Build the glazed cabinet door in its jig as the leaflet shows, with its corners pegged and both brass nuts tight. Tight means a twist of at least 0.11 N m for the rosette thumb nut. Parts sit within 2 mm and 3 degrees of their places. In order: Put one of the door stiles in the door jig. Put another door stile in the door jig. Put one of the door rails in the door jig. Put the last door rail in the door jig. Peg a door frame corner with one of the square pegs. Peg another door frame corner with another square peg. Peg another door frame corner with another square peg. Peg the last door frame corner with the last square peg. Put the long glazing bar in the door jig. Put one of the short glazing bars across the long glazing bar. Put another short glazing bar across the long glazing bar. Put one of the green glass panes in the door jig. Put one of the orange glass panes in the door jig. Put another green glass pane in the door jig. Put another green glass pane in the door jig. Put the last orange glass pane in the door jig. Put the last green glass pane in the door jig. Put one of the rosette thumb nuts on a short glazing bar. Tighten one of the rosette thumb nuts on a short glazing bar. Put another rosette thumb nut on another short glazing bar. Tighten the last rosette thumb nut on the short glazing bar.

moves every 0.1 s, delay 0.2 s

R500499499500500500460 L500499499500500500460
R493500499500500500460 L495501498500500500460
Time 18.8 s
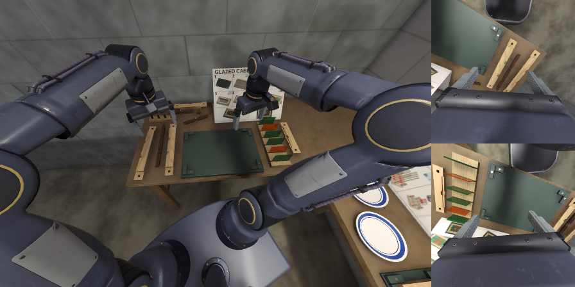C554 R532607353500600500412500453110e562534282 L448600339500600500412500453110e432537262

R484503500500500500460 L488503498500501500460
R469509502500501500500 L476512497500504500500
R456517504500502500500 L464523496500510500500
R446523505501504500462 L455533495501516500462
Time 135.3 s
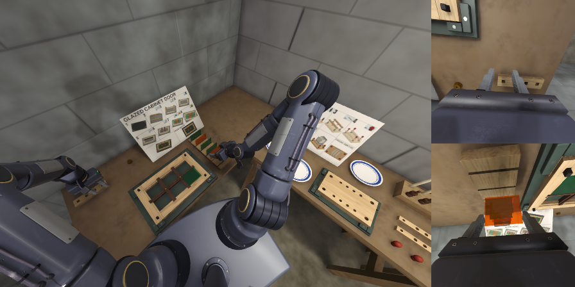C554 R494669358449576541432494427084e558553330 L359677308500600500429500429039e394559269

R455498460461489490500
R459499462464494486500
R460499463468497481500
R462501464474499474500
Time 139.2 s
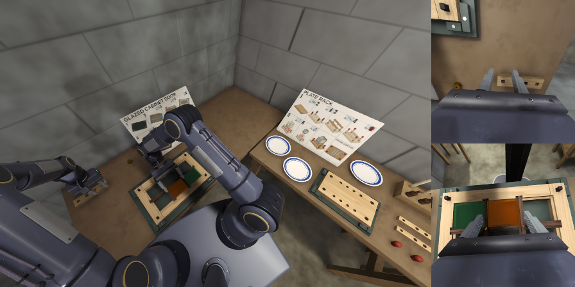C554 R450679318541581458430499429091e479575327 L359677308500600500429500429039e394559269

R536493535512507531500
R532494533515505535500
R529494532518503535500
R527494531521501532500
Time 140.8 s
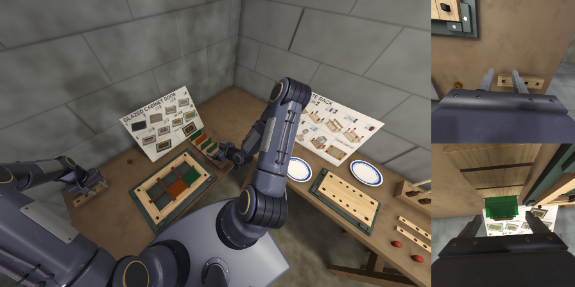C554 R497677368441557558430500429098e556570345 L359677308500600500429500429039e394559269

hold
R494505506500501500500
R489509511
R488510510
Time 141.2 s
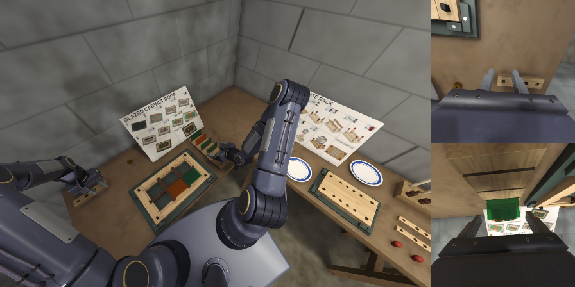C554 R497678370442557559429500429098e555571346 L359677308500600500429500429039e394559269

R493506506
R497503502
hold
hold
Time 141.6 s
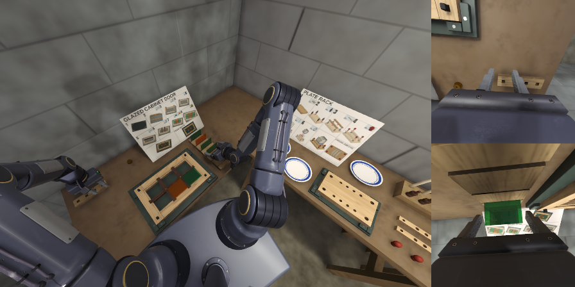C554 R493681373442557559429500430098e552575348 L359677308500600500429500429039e394559269

R501499499500500500482
hold
hold
hold
hold
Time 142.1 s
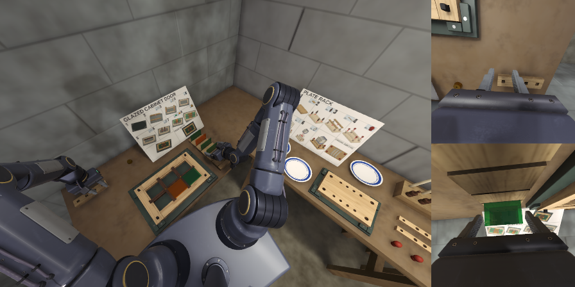C554 R493681373442557559429500430085e552575348 L359677308500600500429500429039e394559269

hold
R500499499500500500495
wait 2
R500496500
R501492500
R501488499
R500486499
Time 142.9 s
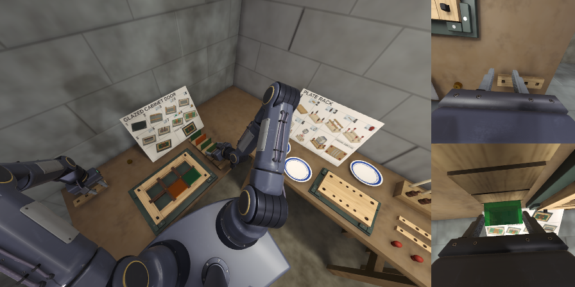C554 R493680373442557559429500430084e553573347 L359677308500600500429500429039e394559269

R500484499
R499483498
R490484495499500500500
R480489491496498498500
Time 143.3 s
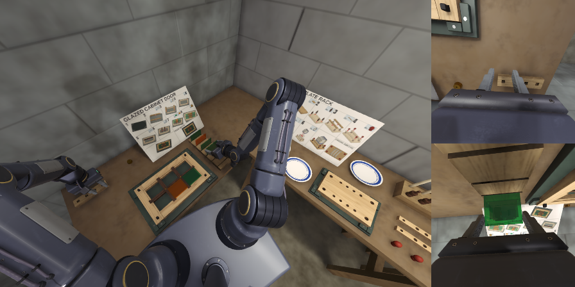C554 R493675373442557559429500430084e553567343 L359677308500600500429500429039e394559269

R468495485486493494500
R462500480476490490500
R463501478470490486500
R468502478469491484500
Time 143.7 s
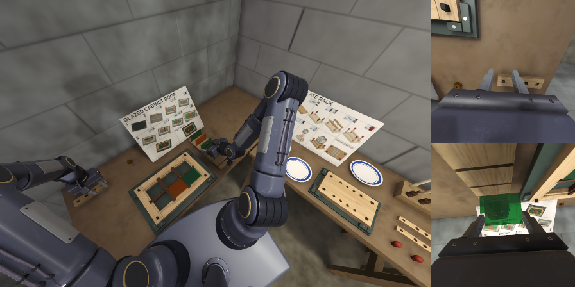C554 R483671368442568546433494426084e546558338 L359677308500600500429500429039e394559269

R471501479469494482500
R473502480471497480500
R473502480474500476500
R474503480479500472500
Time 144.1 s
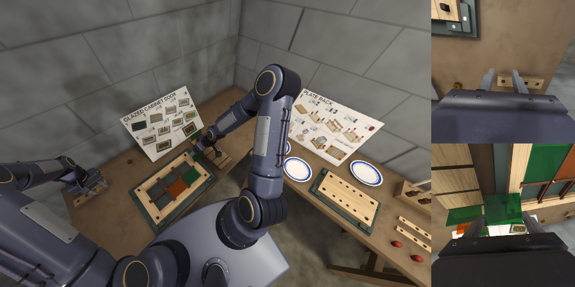C554 R468672359462593500437474427084e533556337 L359677308500600500429500429039e394559269

R476504481483499467500
R477506483486498465500
R476512485490496468500
R476518485492495473500
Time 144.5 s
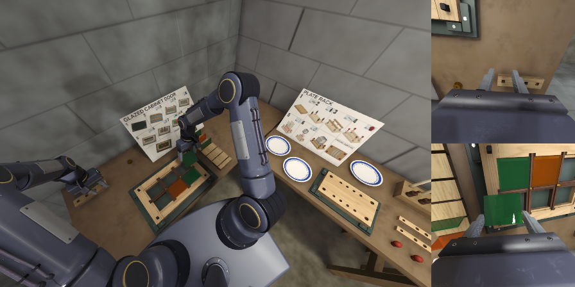C554 R458674352500597476428483432084e504564337 L359677308500600500429500429039e394559269

R484520490495497484500
R493518495498499494500
R499511498
hold
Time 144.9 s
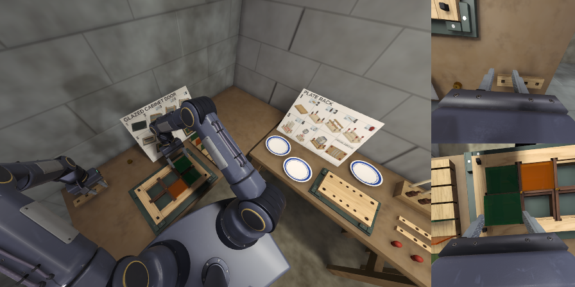C554 R450681347532589468429500430084e485581335 L359677308500600500429500429039e395559269

hold
hold
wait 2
R502499500
hold
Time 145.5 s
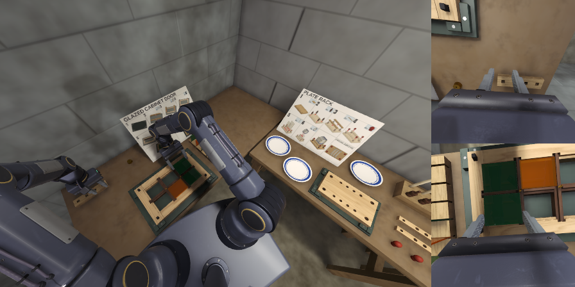C554 R449683347532589468429500430084e484582336 L359677308500600500429500429039e394559269

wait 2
R501503500
R501506500
R502506499
R502503498
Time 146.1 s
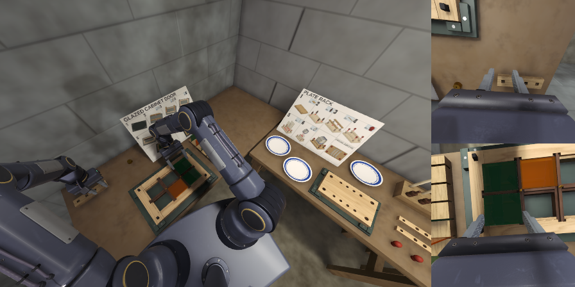C554 R449685347532589468429500430084e484583336 L359677308500600500429500429039e394559269

R503502497
hold
R502501498
hold
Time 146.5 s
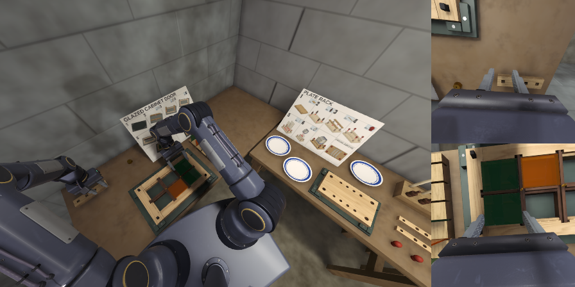C554 R450686347532589468429500430084e484583336 L359677308500600500429500429039e394559269

hold
R503502498
R503503497
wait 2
R501499500500500500500
hold
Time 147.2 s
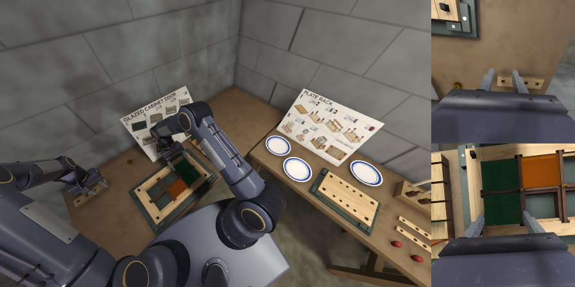C554 R450686347532589468429500430084e484583336 L359677308500600500429500429039e394559269

hold
hold
R501500499500500500510
R501500499500500500507
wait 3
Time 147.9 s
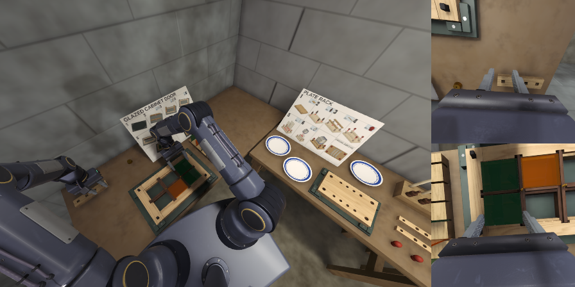C554 R450686347532589468429500430094e484583336 L359677308500600500429500429039e394559269

R502498499
R503495497
R503490497
R503487499500500500507
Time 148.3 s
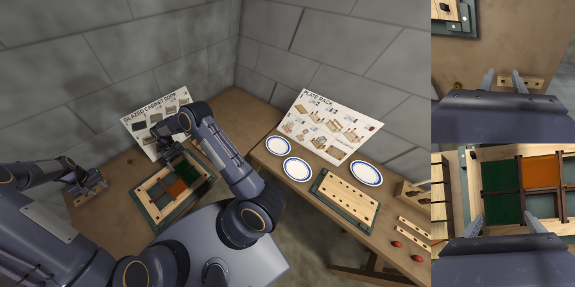C554 R450685346532589468429500430091e484582336 L359677308500600500429500429039e394559269

R508486503
R516485509502500502500
R525486517508500508500
R531488523516500516500
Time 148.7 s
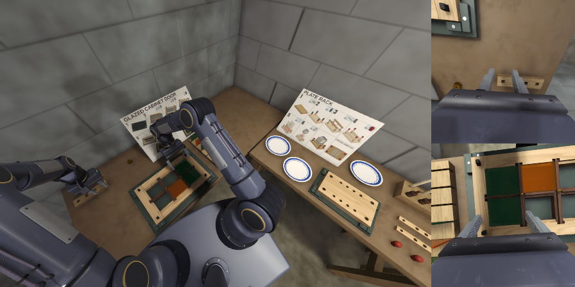C554 R455679349529591470429500430098e488576335 L359677308500600500429500429039e394559269

R533490526522500522500
R531491526525500524500
R529490526526500525500
R528490526526500526500
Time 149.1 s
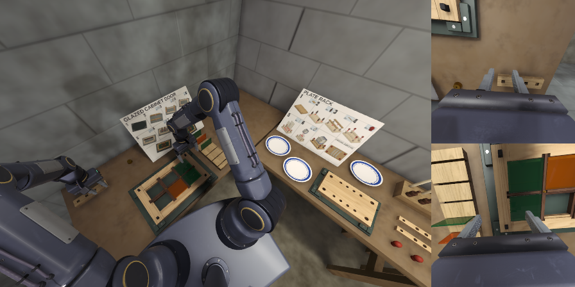C554 R466676359504600497429500430098e507557332 L359677308500600500429500429039e394559269

R527491525525500526500
R527491524525499526500
R528494523524499523500e514503508
R532499525522500521500e519515523
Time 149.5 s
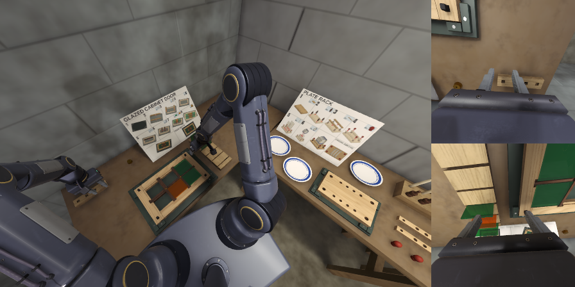C554 R477672369467589532429499429098e519548327 L359677308500600500429500429039e394559269

R529506521516501515500
R519513512508500508500
R507512505
hold
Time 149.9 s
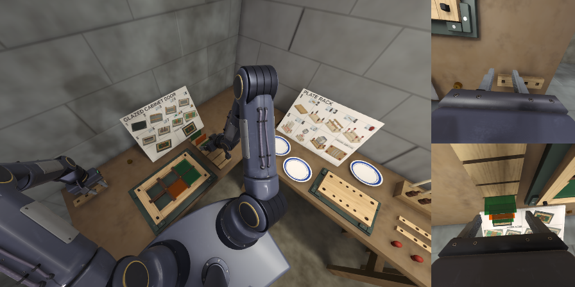C554 R488674377450571550429500429098e525556336 L359677308500600500429500429039e394559269

hold
hold
hold
hold
hold
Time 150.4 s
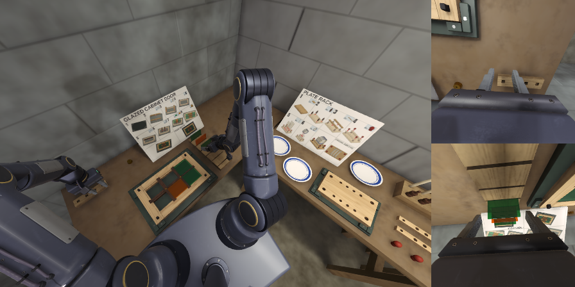C554 R489676378450570550429500429098e525557338 L359677308500600500429500429039e394559269

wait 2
R495507504
R490513508
R490513508
R494508505
R498504502
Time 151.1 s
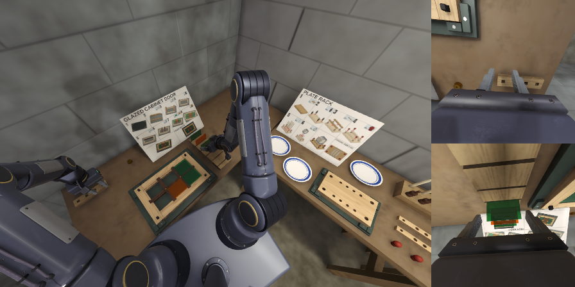C554 R486680381450571550430500429098e522561341 L359677308500600500429500429039e394559269

hold
hold
R501499499500500500482
hold
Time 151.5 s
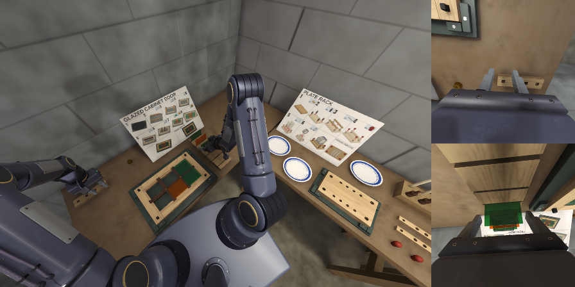C554 R485681381450570550429500429098e521563342 L359677308500600500429500429039e394559269

hold
hold
hold
hold
R500499499500500500495
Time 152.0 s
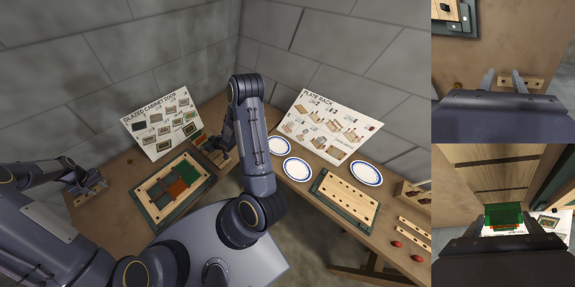C554 R485681381450571550429500429084e521562342 L359677308500600500429500429039e394559269

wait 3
R501496500
R501492500
R501489499
R500486499
R500483499
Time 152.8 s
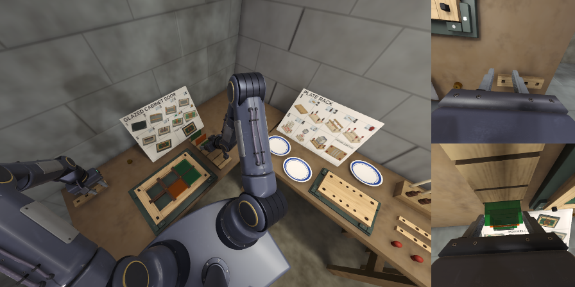C554 R485679381450571550429500429084e522560340 L359677308500600500429500429039e394559269

R500482498
R496481491
R491481482499500499500
R483485466495500495500
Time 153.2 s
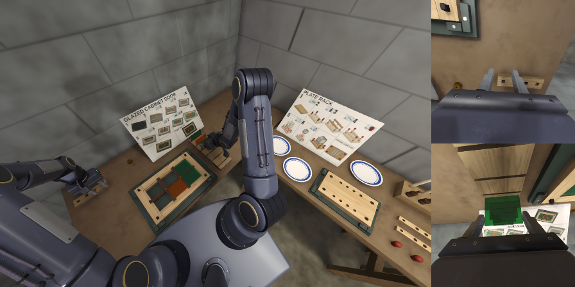C554 R485673381450571550429500429084e525554335 L359677308500600500429500429039e394559269

R477491452490500491500
R473496443485500485500
R473500438479500479500
R473502437476500476500
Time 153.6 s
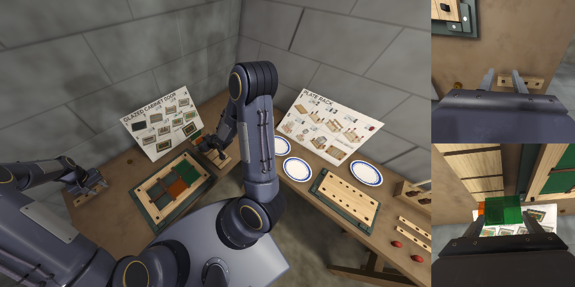C554 R477667365457580542429499429084e515544321 L359677308500600500429500429039e394559269

R473503437475500475500
R473503439475500475500
R470504438474500474500e461520499
R468507442474500475500e455531508
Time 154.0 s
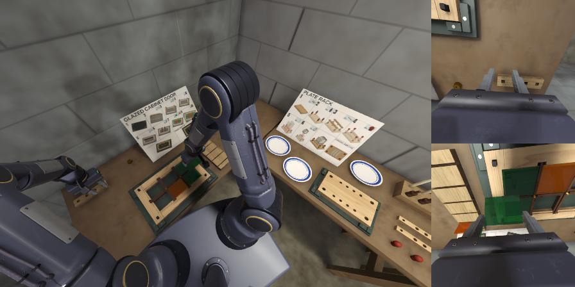C554 R465669339489599511429500429084e500543307 L359677308500600500429500429039e394559269

R465509445474501475500
R460514450475501477500
R457518458478500479500
R458521467484500485500
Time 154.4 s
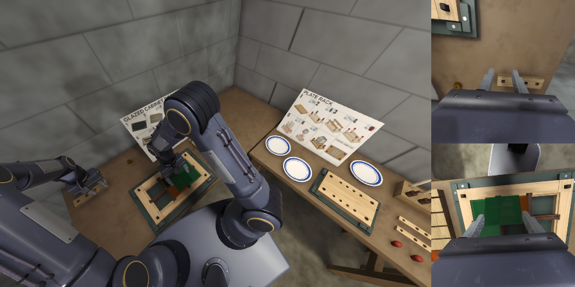C554 R451671315525594476429501430084e480559310 L359677308500600500429500429039e394559269

R462522475490500491500
R472519484
R483515491499501499500
R492509496
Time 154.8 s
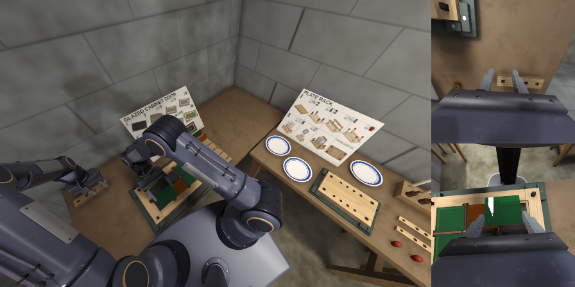C554 R433681301543580458430500429084e464581310 L359677308500600500429500429039e395559269

R498503499
R500500500500500501500
hold
hold
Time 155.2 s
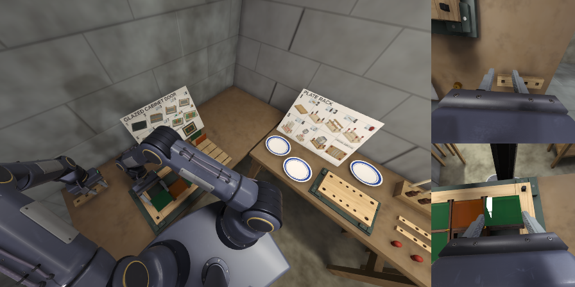C554 R431683300543580457429500430084e463584309 L359677308500600500429500429039e394559269

R501500500499500500500
R501501500
R502503500
R502503500
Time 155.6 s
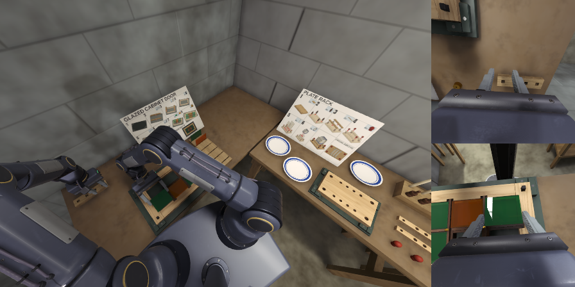C554 R430684300543579457429500430084e463585310 L359677308500600500429500429039e394559269

R502504499
R502504499
R503503498
R504501498
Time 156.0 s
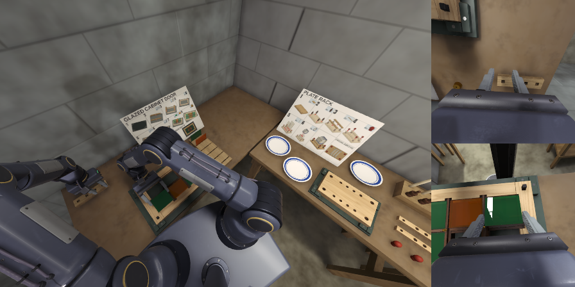C554 R431685300543579457429500430084e462586310 L359677308500600500429500429039e394559269

hold
hold
hold
R501499500
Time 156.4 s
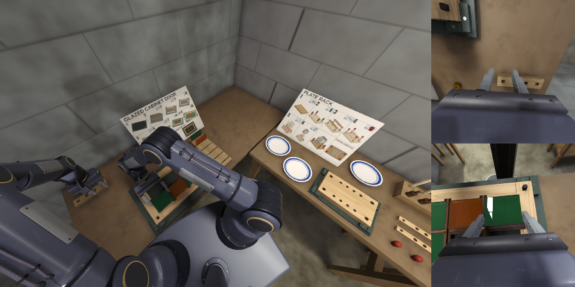C554 R431685300543579457429500430084e462586310 L359677308500600500429500429039e394559269

hold
hold
hold
R501499499500500500510
R501499499500500500507
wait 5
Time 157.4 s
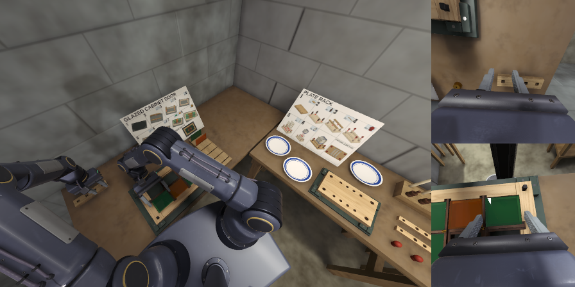C554 R431685300543579457429500430091e462586310 L359677308500600500429500429039e394559269

R502497500
R502494499
R502490499500500501500
R502487499500500501507
R506487506
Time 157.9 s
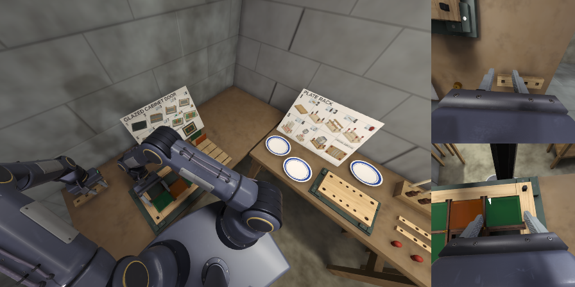C554 R431683300542579457429499430091e463584310 L359677308500600500429500429039e394559269

R513490516501500501500
R521492531505500505500
R528496542509500509500
R532498550516500516500
